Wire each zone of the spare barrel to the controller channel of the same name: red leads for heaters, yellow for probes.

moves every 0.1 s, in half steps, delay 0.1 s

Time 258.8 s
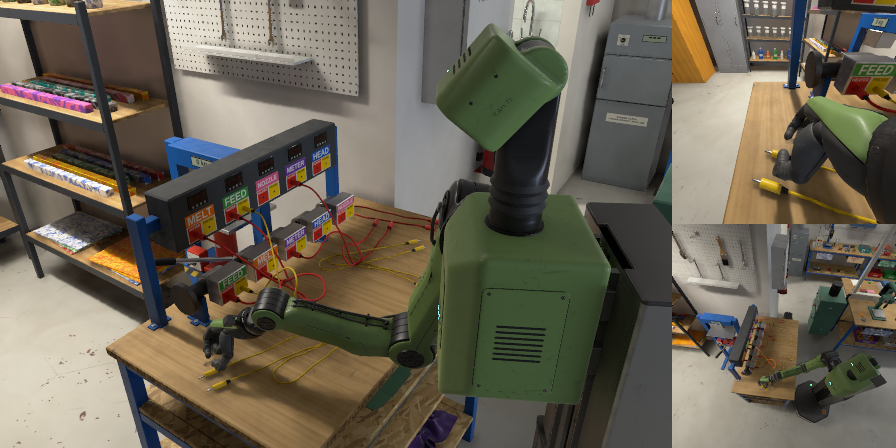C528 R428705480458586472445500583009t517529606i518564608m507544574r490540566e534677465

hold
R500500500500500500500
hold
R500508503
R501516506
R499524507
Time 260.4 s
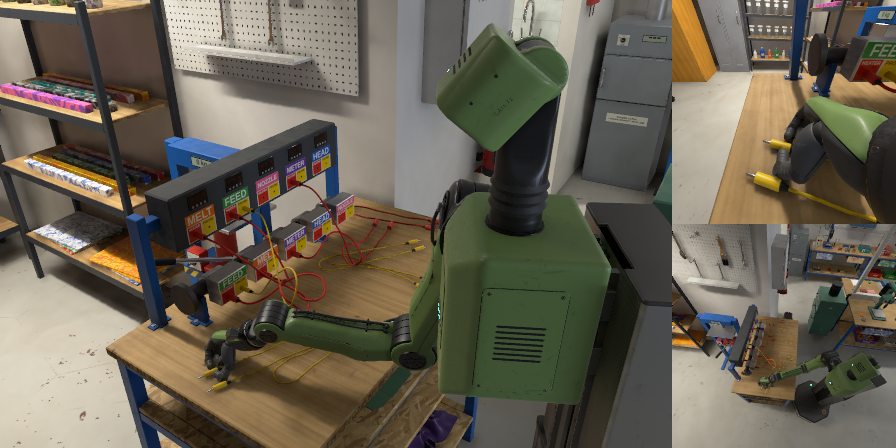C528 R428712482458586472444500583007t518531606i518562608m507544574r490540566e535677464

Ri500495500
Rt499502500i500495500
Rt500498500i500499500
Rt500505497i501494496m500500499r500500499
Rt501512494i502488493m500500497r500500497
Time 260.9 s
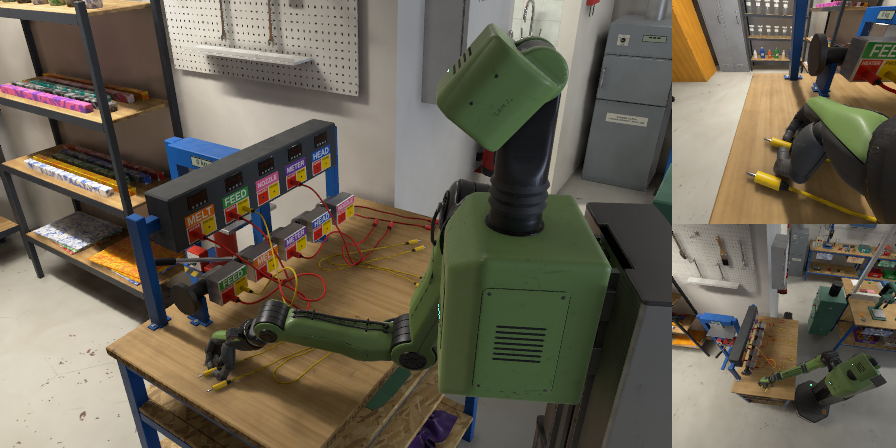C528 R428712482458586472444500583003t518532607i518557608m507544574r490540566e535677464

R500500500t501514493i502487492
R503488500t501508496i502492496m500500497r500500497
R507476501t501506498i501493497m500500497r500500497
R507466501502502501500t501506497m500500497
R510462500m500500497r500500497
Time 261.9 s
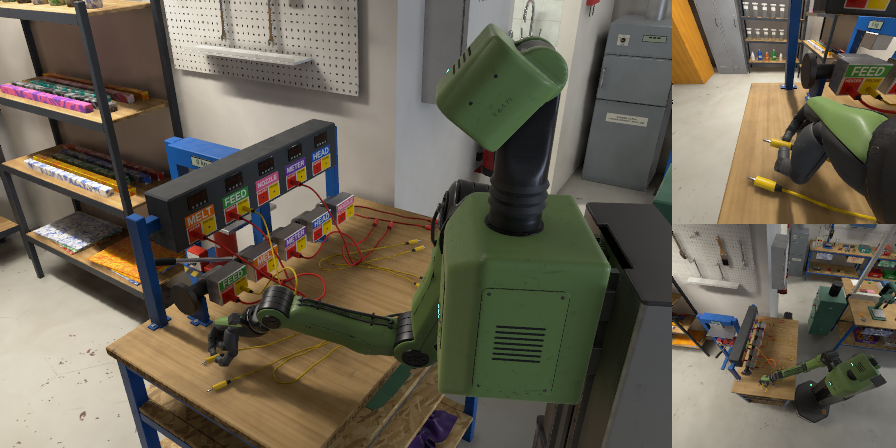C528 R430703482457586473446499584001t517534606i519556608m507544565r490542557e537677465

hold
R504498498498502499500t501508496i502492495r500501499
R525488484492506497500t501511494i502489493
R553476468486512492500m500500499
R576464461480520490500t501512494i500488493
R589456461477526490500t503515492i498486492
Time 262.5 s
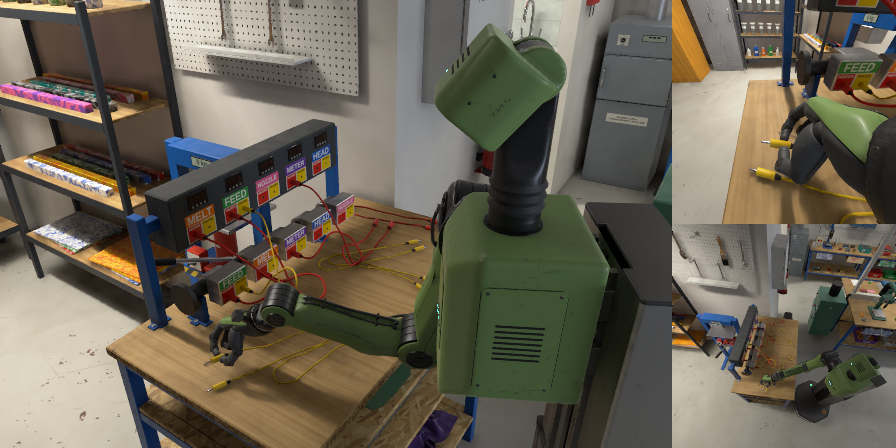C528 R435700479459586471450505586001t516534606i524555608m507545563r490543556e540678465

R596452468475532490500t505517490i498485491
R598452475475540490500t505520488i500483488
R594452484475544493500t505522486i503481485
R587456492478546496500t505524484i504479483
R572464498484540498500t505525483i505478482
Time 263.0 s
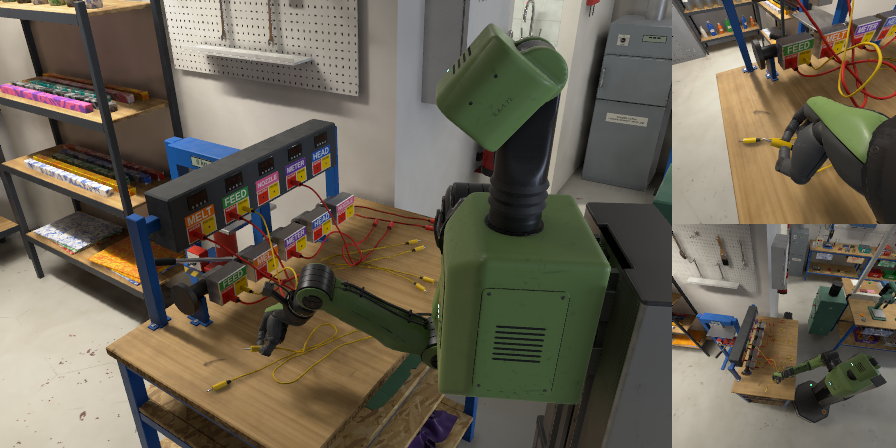C528 R460688471454582466480528594000t516535606i519555608m507545562r490543556e551679465

R556472500488532499500
R530484501493520499500
hold
Rt505523485i505479484
Rt504519489i504482488m500501499r500501499
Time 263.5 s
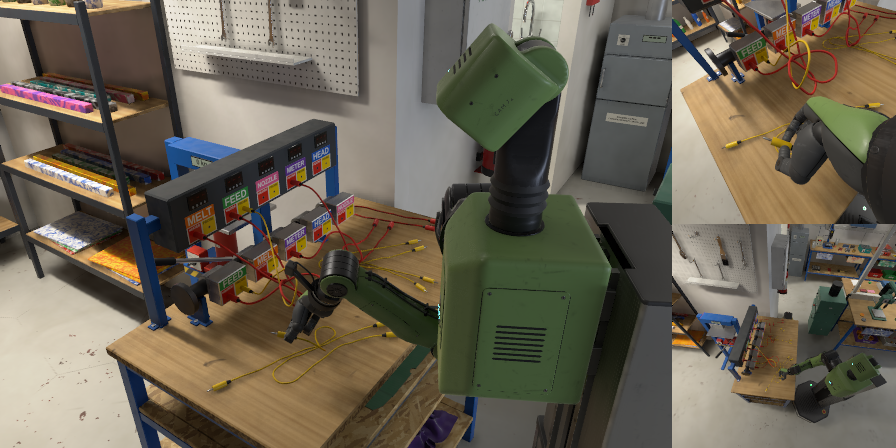C528 R472681472447579470503537593000t517535606i519555608m507545562r490543556e556679468

R500500500t503515492i503486491m500501498r500501498
Rt503512494i502489493m500500499r500501499
hold
Rm500500501r500500501
B500500494
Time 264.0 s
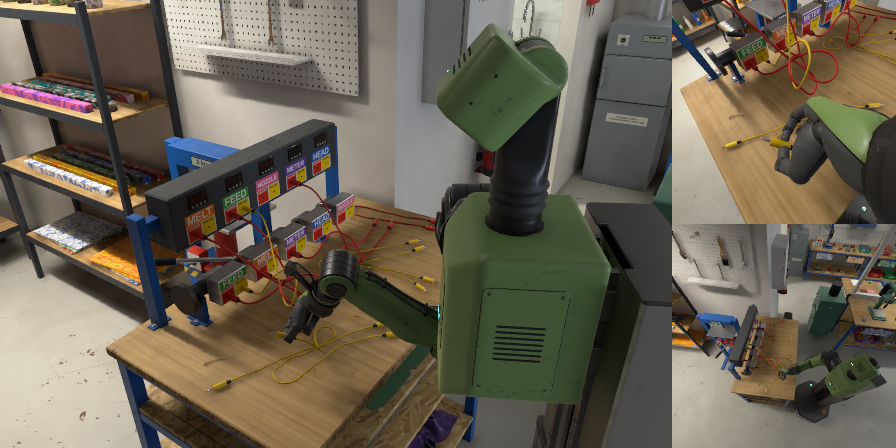C528 R471681472447580470503537593001t517535607i522555608m507545561r490544555e555679468

B500500480
B500500461
R502500501 B500500445
R503500502 B500500436
B500500433
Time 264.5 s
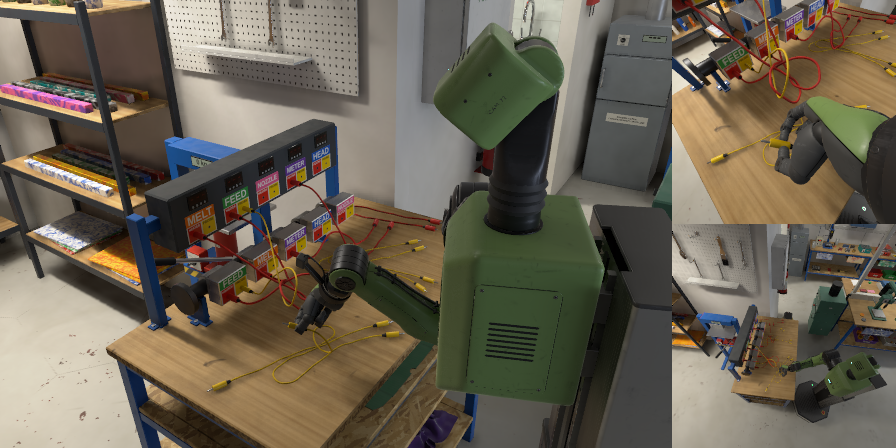C528 R479681481445580476512536592001t517534607i523555608m507546562r490544555e562679469

Rt504513493i498488492m500499501 B500500436
B500500444
B500500458
B500500476
R498500499i501489493
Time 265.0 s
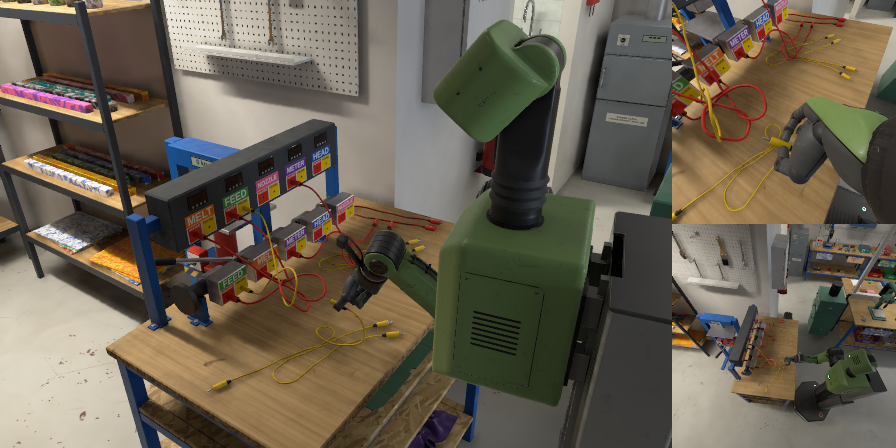C528 R498681497441580487530536588000t518534606i521555608m507545563r490544555e578679468

R497500498
hold
hold
hold
R521510522503504492500
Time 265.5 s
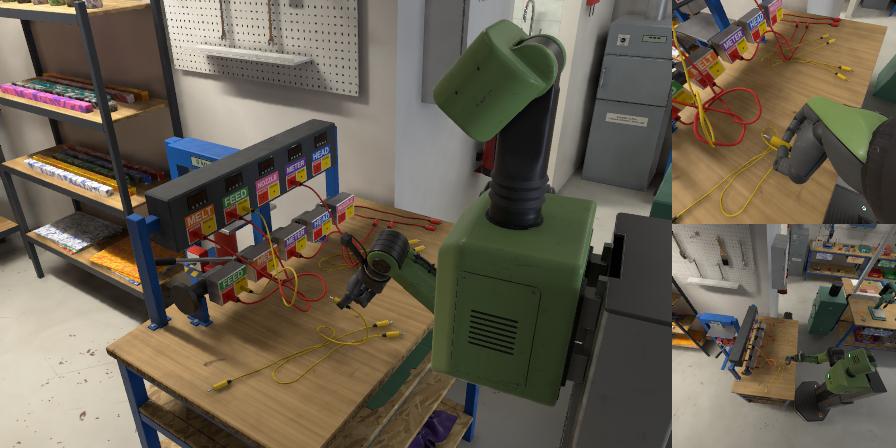C528 R500682498440580489532537587000t519535606i519555608m507545563r490544555e579679468

R540522544508508483500
R550530567513512477500
R546532584514514475500
R523528597511512476500
R497524602508512481500t502514493i503488492r500499500
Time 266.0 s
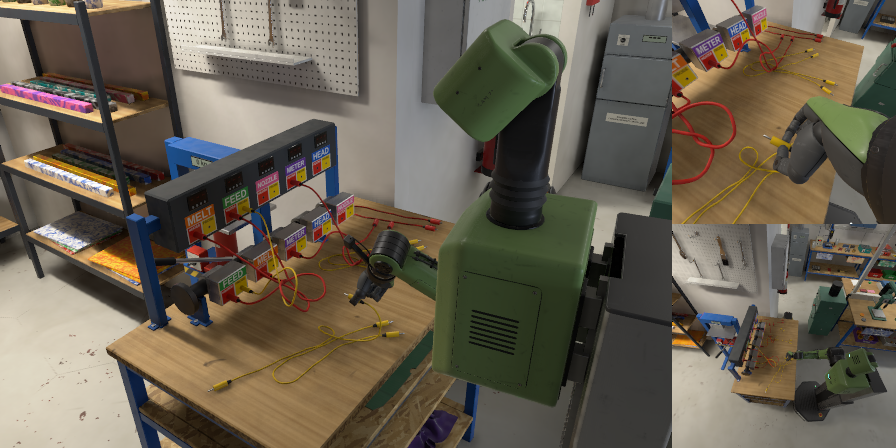C528 R508687509450587497542527587000t519535606i519555608m507545563r490544555e586674478

R468520599503510487500t502516491i503486490
R446518592498506493500t502519489i504484488
R427514580494504498500t502521487i504482486
R415510570490500503500t503523485i505480484
R404506557489498504500t503525483i505478482
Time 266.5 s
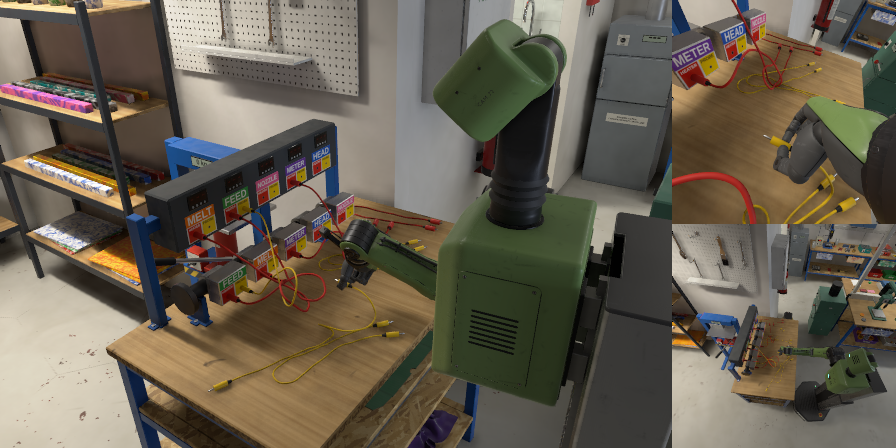C528 R503693534462592503552518584000t519535606i519555608m507545563r490543555e571670488

R401502549488496506500
R400502541488496506500
R405502537489496507500
R420500531491496505500
R441500527493498505500
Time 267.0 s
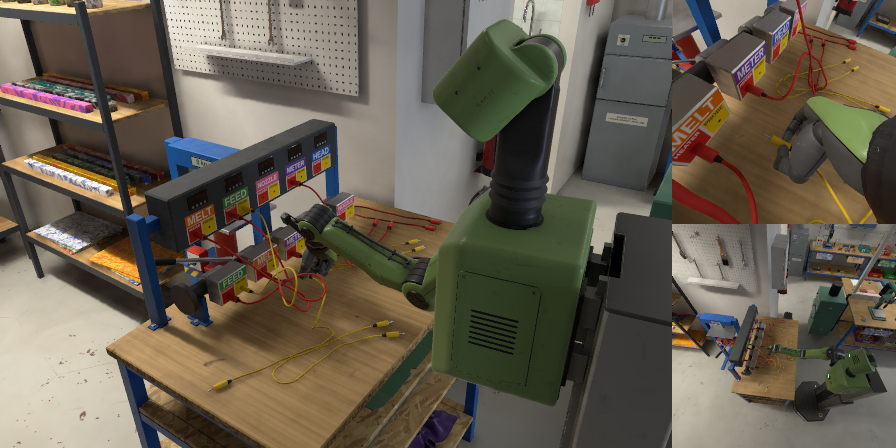C528 R475695549459591491549531582000t519536606i519555608m507545563r490543555e544662492

R454500523496500505500
R467498520496500505500
R480498512
Rt502522485i505479483
Rt502518489i504482487m500501499r500501499
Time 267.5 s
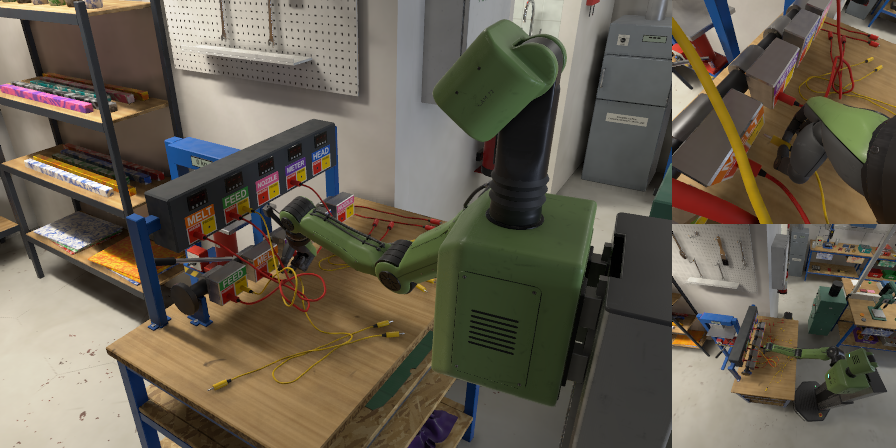C528 R464695554456589486547536581000t519536606i519555608m507545563r490543555e532654495

Rt501514492i503485490m500501498
Rt501511494i503488492
hold
Rm500500501r500500501
hold
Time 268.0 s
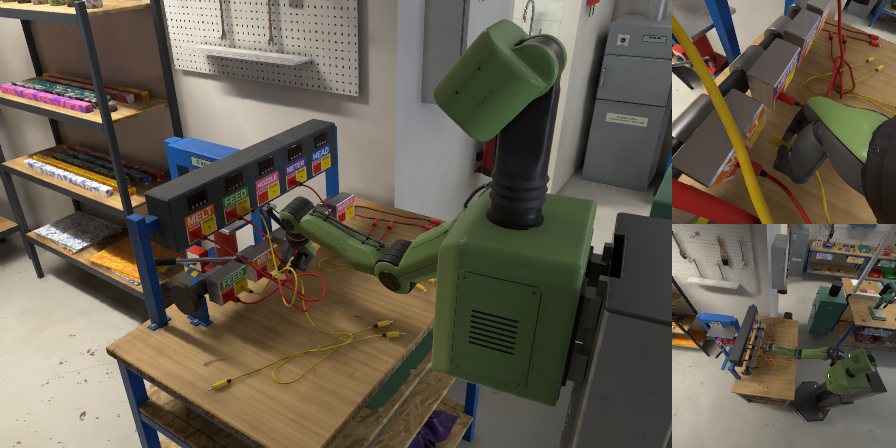C528 R464695554456589486547536581001t519535606i519555608m507546561r490544554e532654495

hold
R495498503495502496500
R491498505491502495500
R488496506
R489500504
R489500507497500500500
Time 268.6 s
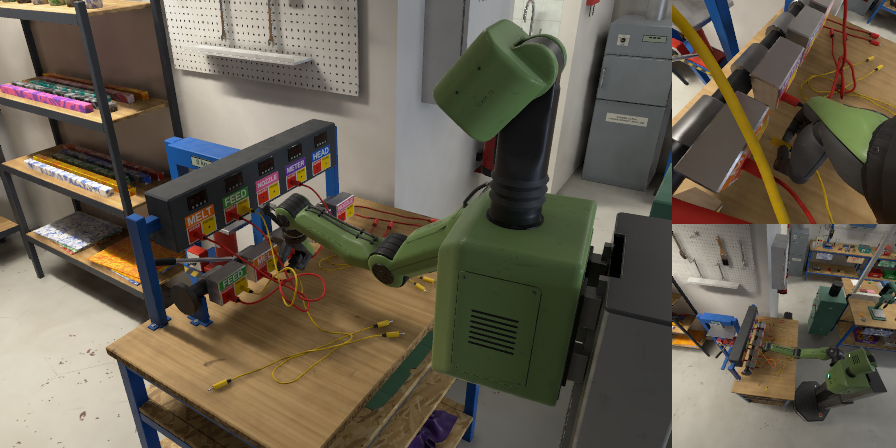C528 R463695555458589483549538579001t519535606i519555608m507546562r490544555e528650496

R488498509
R487498507499500502500
R485498506t501514492i503486490r500499500
Rt502517491i504484489
Rt502519489i504482486
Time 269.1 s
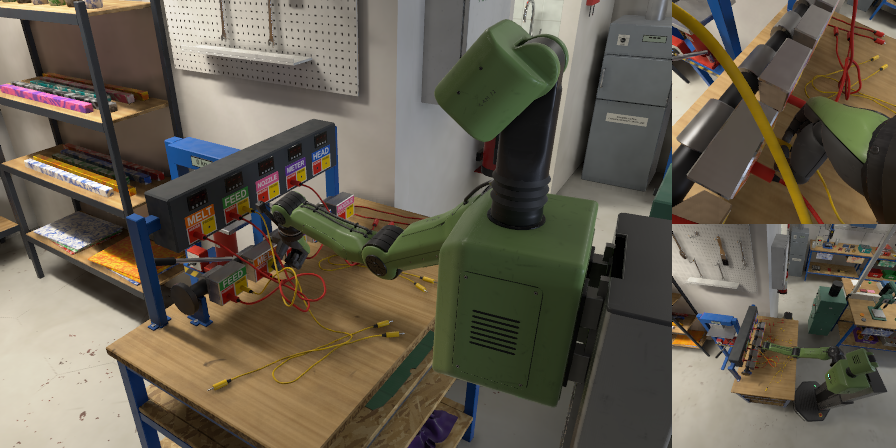C528 R460695557457588482549540578001t518535606i519555608m507546562r490544555e525646497

R495496503t503521487i505480484
Rt503523485i506478482
Rt503524484i506477481
R492496504
R488496506499500502500
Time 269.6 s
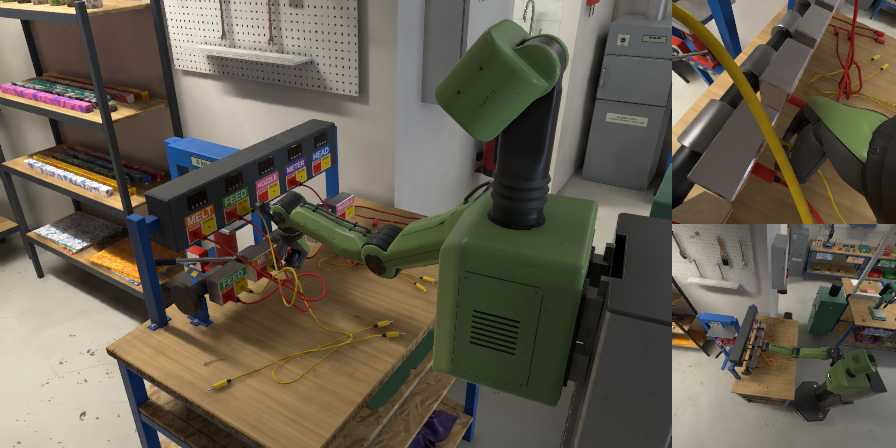C528 R460695557457588482549540578000t518535606i519555608m507546562r490543555e525646497

R487494507
R485494509
R484496508
R483496509500498503500
hold
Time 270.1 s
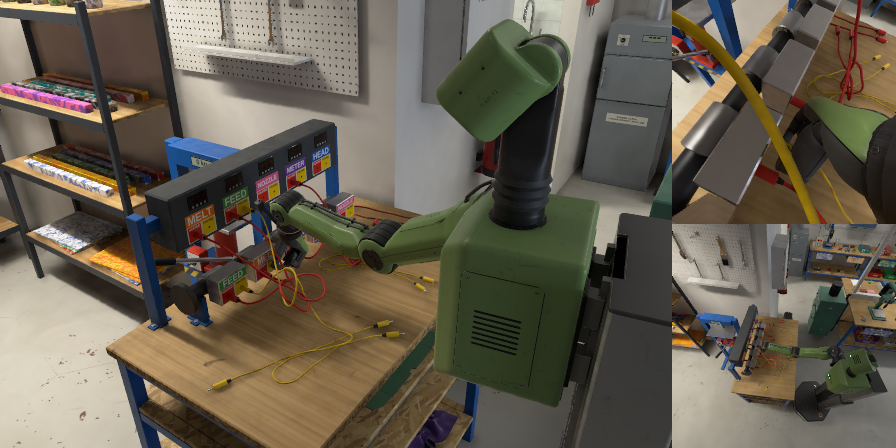C528 R459695557457588481549541577000t517536606i519556608m507546562r490543555e523643498

hold
hold
hold
hold
R495498503502498501500t502513493i503487492
R500498500503498500500t500499500i500499500
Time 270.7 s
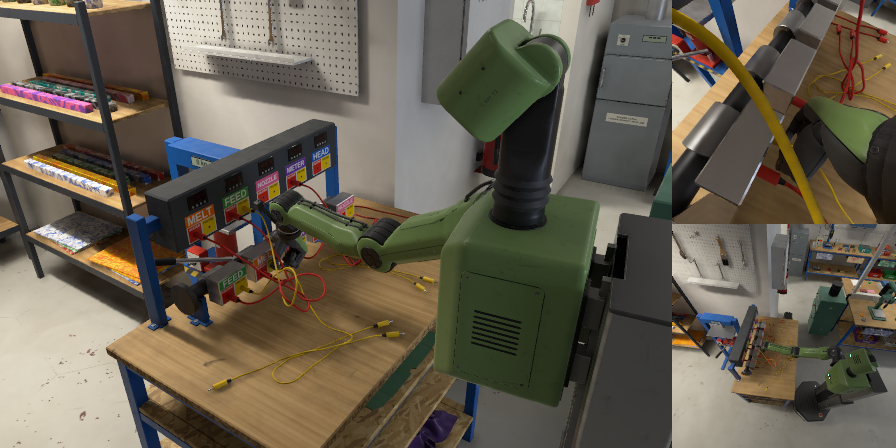C528 R458695558457588480549541577000t516536606i519556608m507546562r490543555e522642498

R501498498t500498500i500501500
R501498498t500497500i500502500
R508488499503500500500t500496501i500503499
R520476500504500498500t500494501i499507499m500499503r500499503
R530472498504500495500t500497500i499507499m500498507r500498506
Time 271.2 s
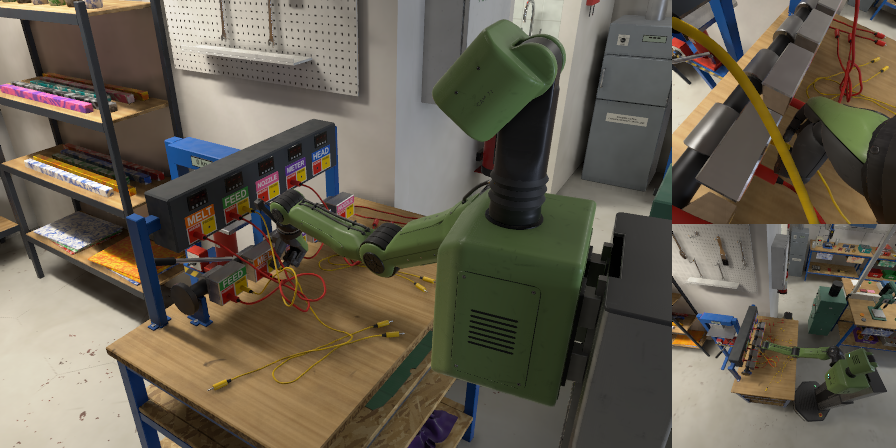C528 R459693558457588482548539578006t517531607i518559608m507546562r490543555e524645498

R533472493504500495500i500504500m500498507r500497507
R535476484505500497500t501501500i500501500m499499507r500498506
R536474477508496496500m499500505r500500505
R528460464513488500500m500500504
R517446452516482505500
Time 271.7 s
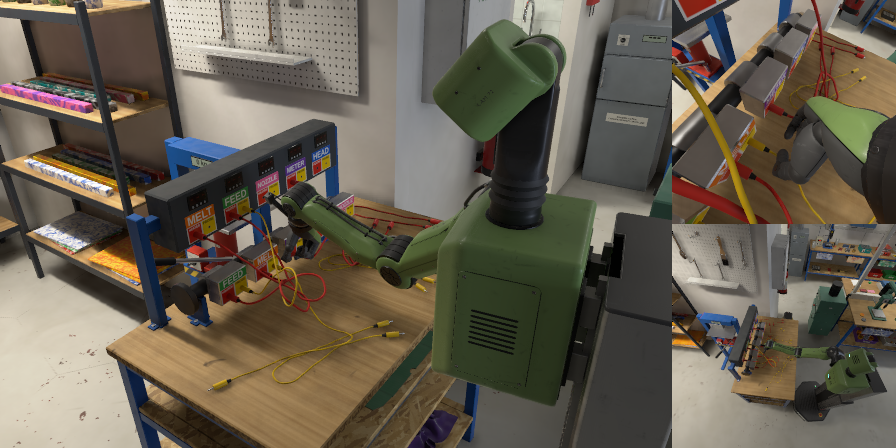C528 R469686554460591487548533581009t517530607i518565608m506543572r490540565e533652497

R512438443518476506500r500500501
R511434437519474508500
R510430432520474510500
R511430427520474510500
R509438433517476511500
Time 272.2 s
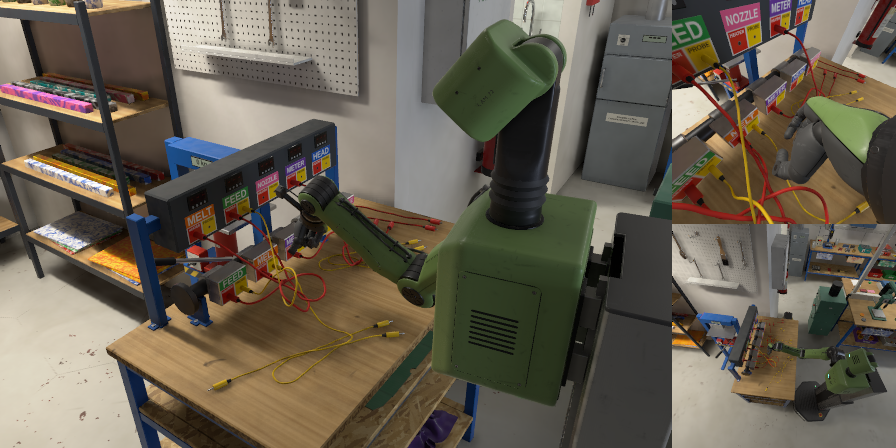C528 R473668539455589494527520594009t517530607i518565608m507543574r490540566e543662493

R506452447514482508500
R502474468506488505500
R499492489502496501500
hold
hold
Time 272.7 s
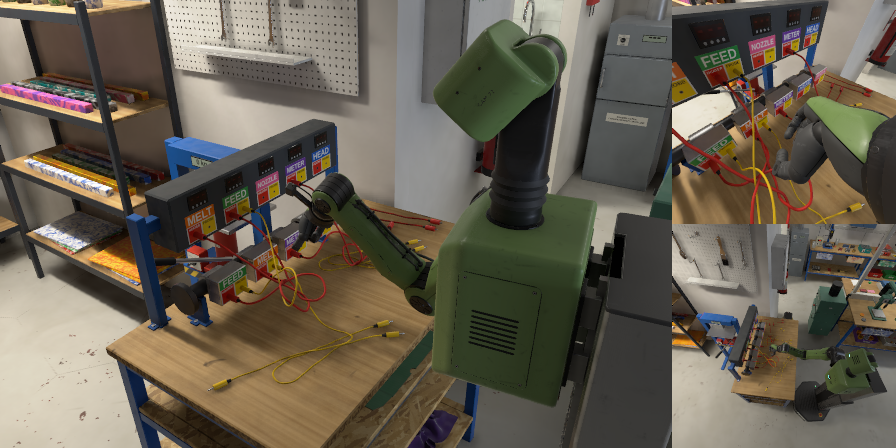C528 R475660530451587496515513598009t518530607i518565608m507543574r490540566e547665490

hold
hold
B500500504
B500500515
B500500532
R497500498 B500500548
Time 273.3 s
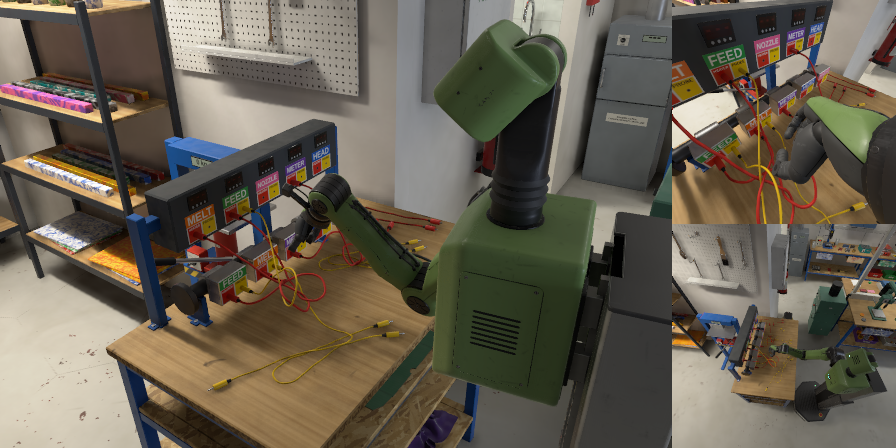C528 R472660528451587495514513598009t518530607i518565608m507543574r490540566e545665490

B500500560
R497500498 B500500568
B500500571
B500500569
B500500561
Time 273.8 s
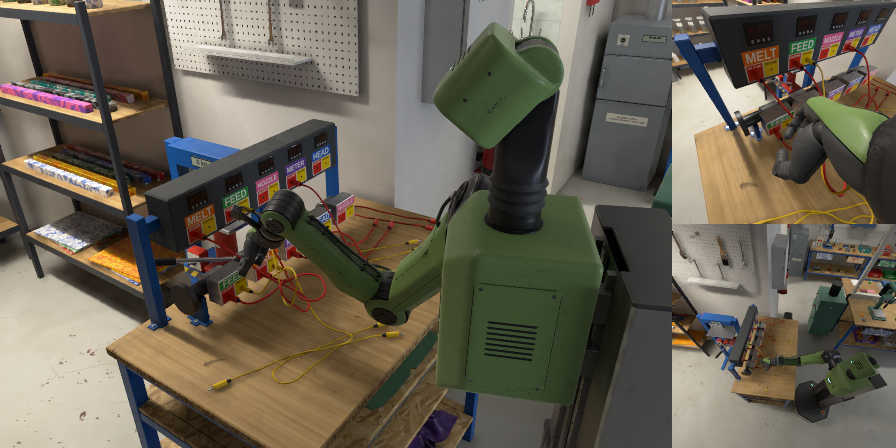C528 R446660505453587484492514599009t518530607i518565608m507543574r490540566e526665483

B500500551
B500500537
B500500520
R502500501
R503500502
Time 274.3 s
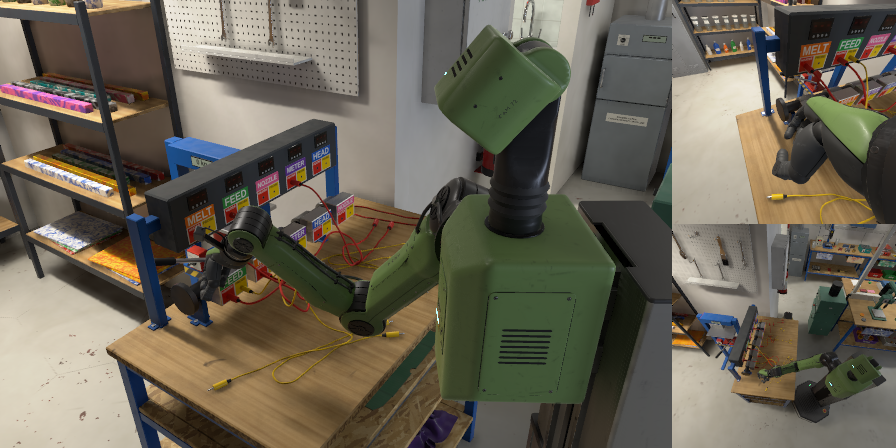C528 R430660483457587477475513596009t518530607i518565608m507543574r490540566e512665475

hold
hold
hold
R499528492502494501500t500499500
R500560484505486504500
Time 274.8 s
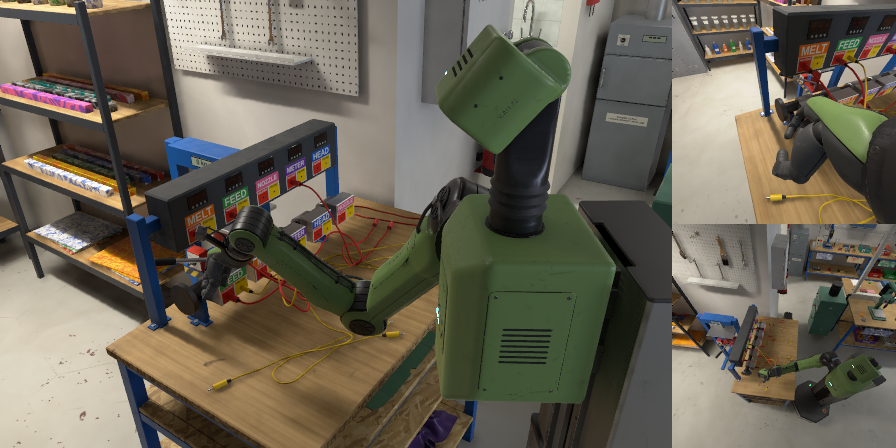C528 R430660484457587477476513596009t518530607i518565608m507543574r490540566e512665475

R503584477505480507500
R505594474505478507500
R507600472505476507500
R508600471504476508500
R511598470504478508500
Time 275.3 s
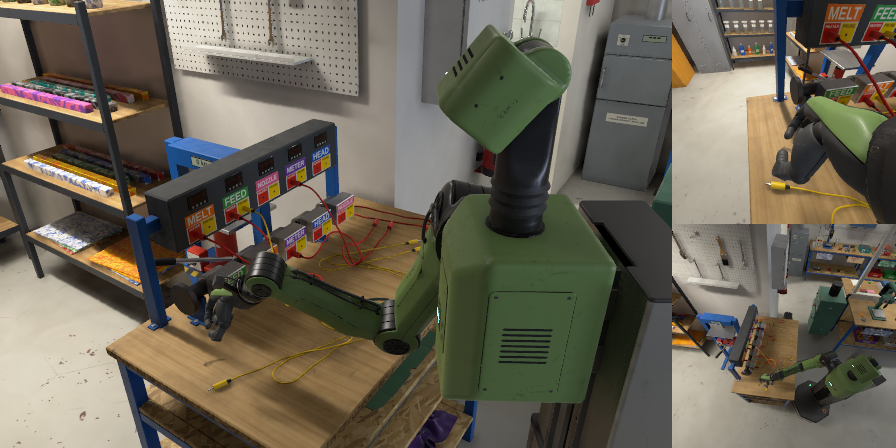C528 R431684477457586473457507590010t517529607i518565608m507543574r490540566e528674471

R513594470504478508500
R513582474504480508500
R512562481504486508500
R509534489502492504500
R504512495
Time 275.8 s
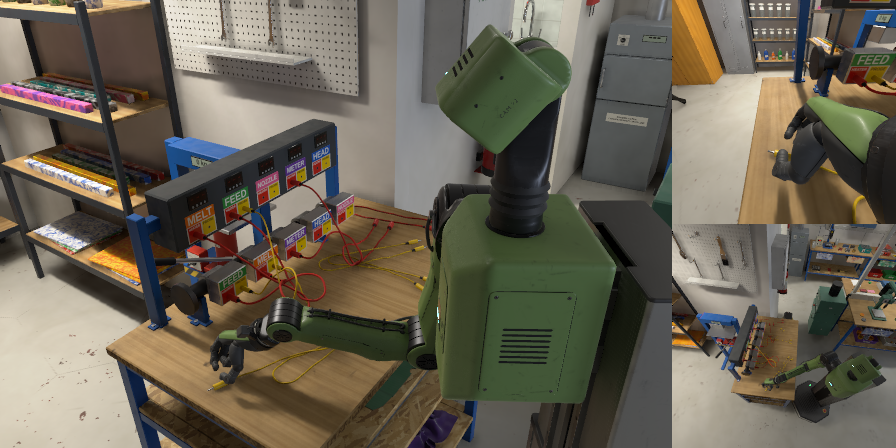C528 R434705471456584469443501582010t517529607i518565608m507543574r490540566e542679465

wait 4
R498498499
hold
hold
hold
R502514504
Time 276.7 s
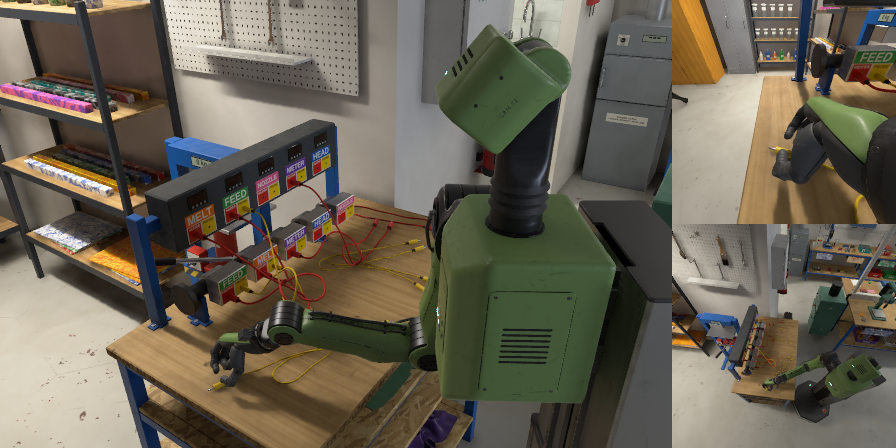C528 R434705470457584469442501582010t517529607i518565608m507543574r490540566e543679464

R504530508
R503536505500498500500
R502530501
R500518500
hold
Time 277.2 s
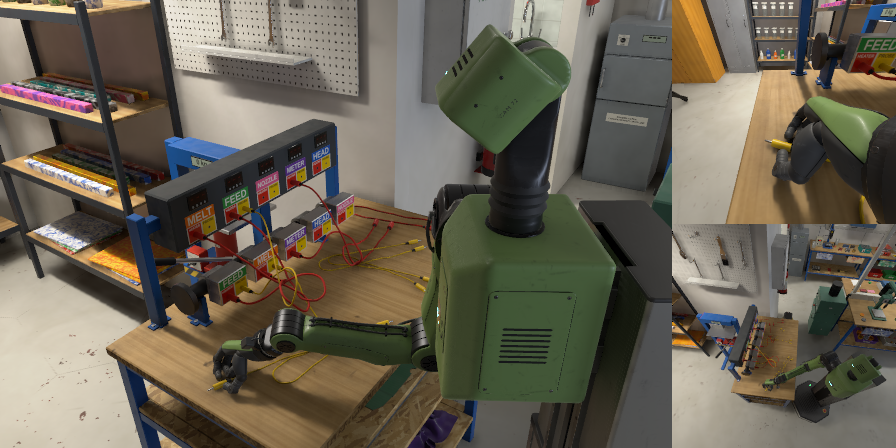C528 R435711471457584468441501581010t517529607i518565608m507543574r490540566e545679464

hold
hold
hold
Ri500501500
Rt500504500i500496500
Rt500505500i501495500
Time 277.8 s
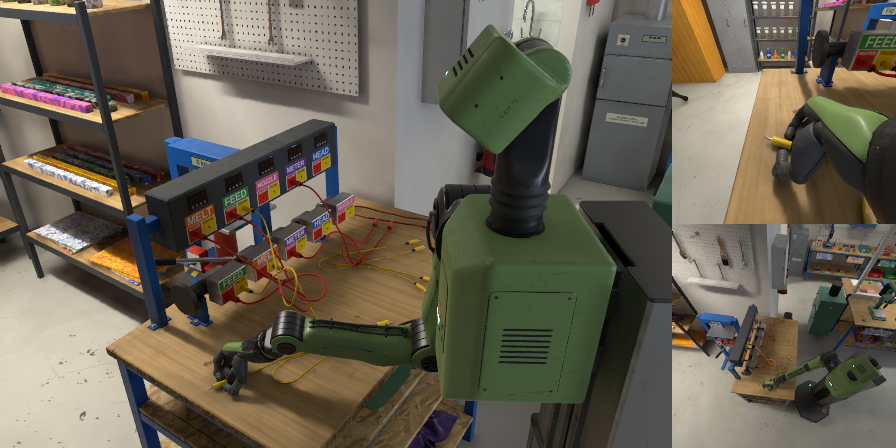C528 R435712471457584468441500581009t518529607i518565608m507543574r490540566e545679464

hold
R500502500i501495500
Ri500495500
Rt499502500i500495500
Rt500501498i500497498
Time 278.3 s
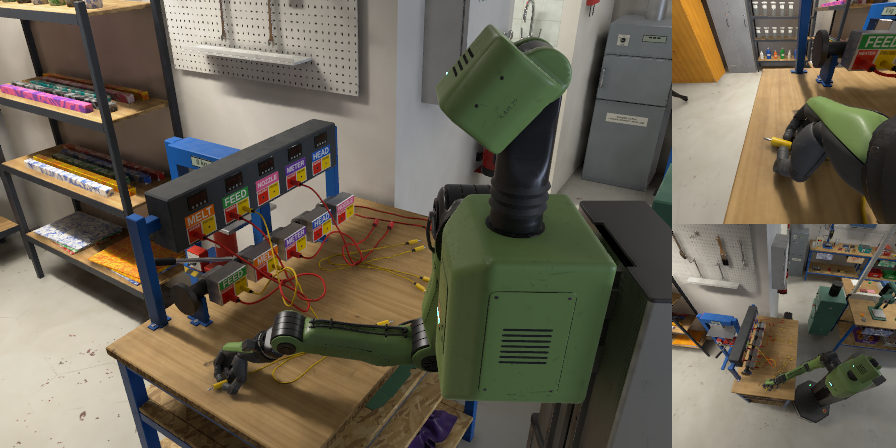C528 R435712471457584468441500581002t518534607i519558608m507543574r490540566e545679464

Rt501508495i502491495m500500498r500500497
Rt501514492i503486491m500500497
Rt501511495i502489494m500500497r500500497
R500498500m500500497r500500497
R500482500i502490495m500500497r500500497
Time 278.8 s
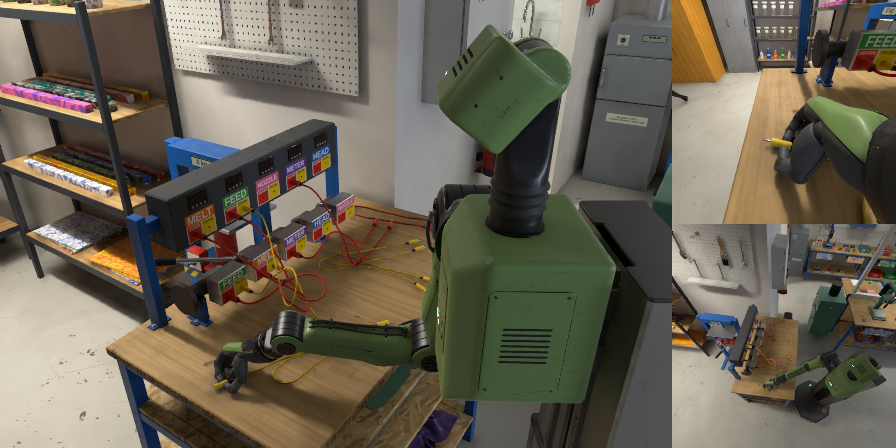C528 R435712471457584468441500581000t518534605i519556607m507543571r490541564e545679464

R500464500500502500500m500500497r500500497
R498456499t501507497i501493497m500500497r500500497
R498462499500502500500m500500497
R500478500m500500497r500501497
R500492500m500500497
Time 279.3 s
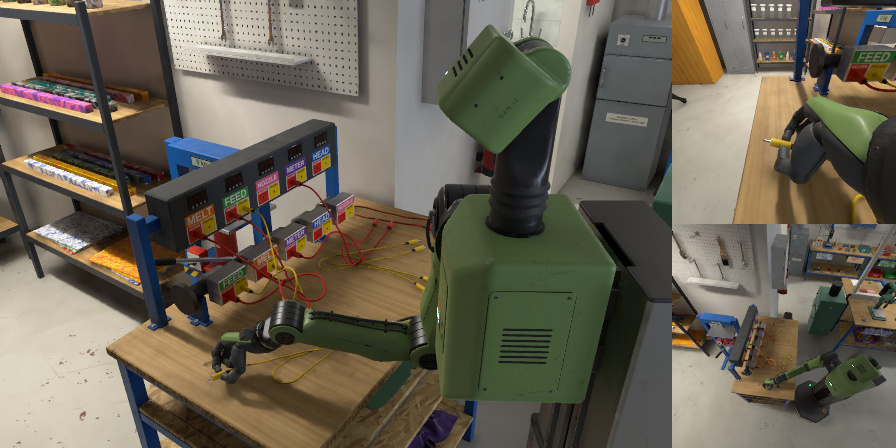C528 R435704471456585469443500582000t518534606i519556608m507543566r490541559e544679465

hold
Rt500507497i501493496m500501498r500501499
hold
hold
hold
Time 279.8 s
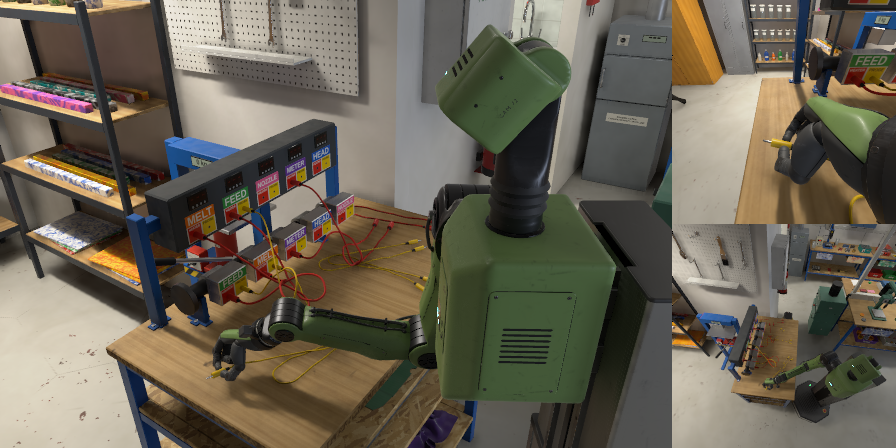C528 R435703471456585469443500582001t517535606i519556608m507544563r490542556e543679465

R501502498
hold
hold
hold
R494470518500508497500t501510495i502490494r500501500
R489438537498518496500t501511494i502489493
